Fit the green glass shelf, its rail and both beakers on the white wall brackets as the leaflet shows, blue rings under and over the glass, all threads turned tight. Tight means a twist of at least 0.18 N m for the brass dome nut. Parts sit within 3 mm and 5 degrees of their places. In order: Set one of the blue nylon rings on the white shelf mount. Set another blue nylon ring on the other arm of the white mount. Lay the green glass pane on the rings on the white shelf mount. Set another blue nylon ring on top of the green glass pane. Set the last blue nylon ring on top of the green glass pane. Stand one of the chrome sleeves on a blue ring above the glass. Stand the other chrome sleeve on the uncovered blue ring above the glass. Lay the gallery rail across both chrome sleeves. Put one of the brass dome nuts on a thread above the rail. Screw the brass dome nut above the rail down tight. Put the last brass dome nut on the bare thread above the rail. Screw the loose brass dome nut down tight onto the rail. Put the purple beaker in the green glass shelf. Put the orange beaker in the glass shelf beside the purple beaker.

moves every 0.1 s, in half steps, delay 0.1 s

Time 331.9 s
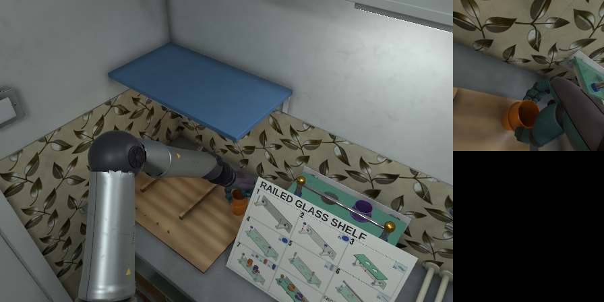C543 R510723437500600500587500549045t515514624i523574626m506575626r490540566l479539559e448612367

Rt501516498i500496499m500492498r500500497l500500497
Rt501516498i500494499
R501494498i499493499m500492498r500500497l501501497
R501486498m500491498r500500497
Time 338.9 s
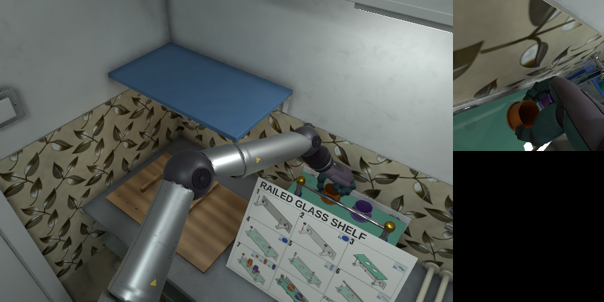C543 R578699421500600500600500497041t515517624i523573625m506574625r490543556l478542551e479626368

R499510497
R499510497
R499508497
R499508497
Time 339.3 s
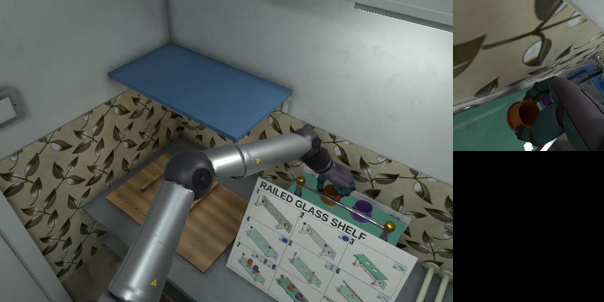C543 R578700421500600500600500497041t515517624i523573625m506574625r490543556l478542551e480626369

R499498497
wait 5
Rt501509499i500497500m500495499
Rt500501500i500499500m500499500
Rt500498500i500502500m500502500
Rt500496500i500504500m500504500
Rt500493500i500509500m500509500r500499502l500499501
Rr500497503l500498504
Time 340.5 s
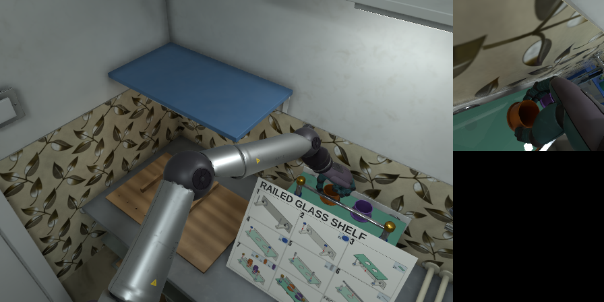C543 R578700421500600500600500497046t515514625i524575626m506576626r490543556l478542551e480626369

Rt500498500m500504500r500497505l500499503
Rr500499506l501499505
hold
Rr500500502l500500503
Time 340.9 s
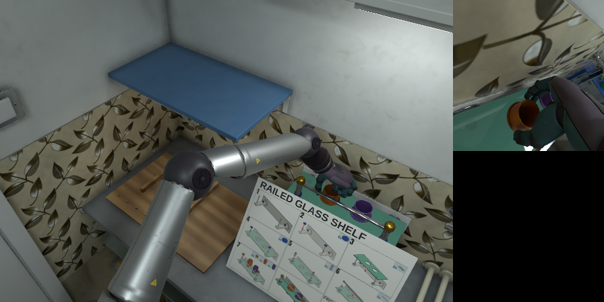C543 R578700421500600500600500497058t515510625i524583626m507583626r490540561l478540555e480626369

Rr500500502l500500502
Rr500500502l501499502
Rr500500502l501500501
Rl501500501
Rr500500501l500500501
R499494496
R499482496
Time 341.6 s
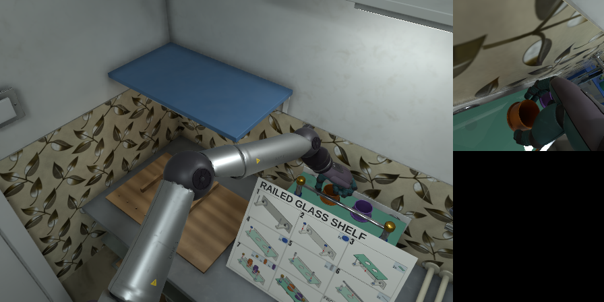C543 R578700421500600500600500497057t515510625i524583626m507583626r490540566l479539559e480626369

R499464496
R501442498
R497420491500496500500
R487402477500488500500
